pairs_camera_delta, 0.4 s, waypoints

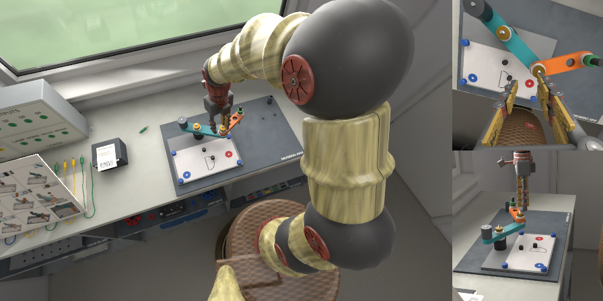R -26 -97 818, -1 45 89, 80 -53 28, 39. Camera 875, 0 -44 -90

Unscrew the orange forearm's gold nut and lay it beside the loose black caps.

position x=+13 y=-24 z=+11 rotation rx=+0.3 ry=+1.5 rz=+1.6
